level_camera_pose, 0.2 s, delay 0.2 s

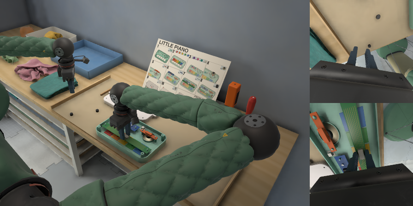R -117 752 795, 0 100 0, -63 1 -78, 22. L -384 672 1023, 0 100 0, 21 0 -98, 24. Camera 802, 1 59 81, 100 -1 0
R471688449500600500437501422022 L404668506500600500521500402024

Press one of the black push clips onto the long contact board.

R472680448 L402670498500600500530500405027
